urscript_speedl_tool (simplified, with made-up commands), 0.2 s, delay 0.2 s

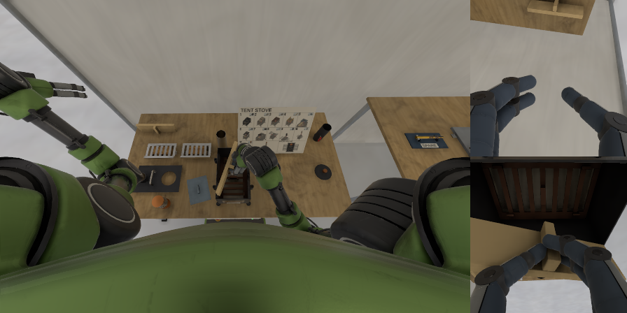R -5 646 238, -34 94 -5, 10 -1 -99, 1, tips 0 -10 144, 12 2 144, -12 14 147. L -572 420 438, 13 75 65, -99 13 5, 30, tips 0 24 145, 12 -23 147, -12 -23 147. Base. Head 0 66. Camera 920, 0 91 41, 100 0 0

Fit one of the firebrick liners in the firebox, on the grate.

right: speedl(in_tool([0.010, -0.012, 0.081, -0.10, 0.01, -0.15]), a=5)
right: rq_move(255)
right: set_thumb([0.000, 0.000, 0.000])
right: set_index([0.000, 0.000, 0.000])
right: set_middle([0.000, 0.000, 0.000])
left: speedl(in_tool([0.000, 0.000, 0.000, 0.00, 0.00, 0.00]), a=5)
left: rq_move(194)
left: set_thumb([0.000, 0.000, 0.000])
left: set_index([0.000, 0.000, 0.000])
left: set_middle([0.000, 0.000, 0.000])
set_base([0.000, 0.000, 0.00])
set_head([0.00, 0.00])
